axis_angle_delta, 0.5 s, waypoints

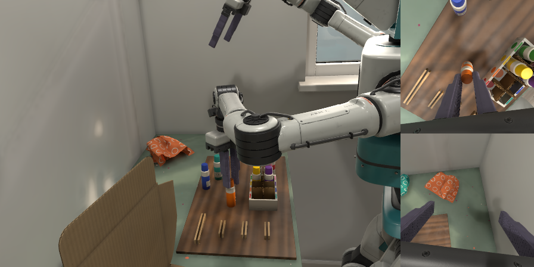R 641 -210 441, 50 0 -87, 0 -100 0, 128. L 461 180 93, -1 0 -100, -47 -88 0, 21. Base. Camera 95 1050 631, 43 -82 -37, -90 -44 -7

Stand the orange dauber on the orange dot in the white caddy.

right position: 0.0 0.0 0.0
left position: -2.0 -1.9 9.9; gripper: 1.8
base: 0.0 0.0 0.0
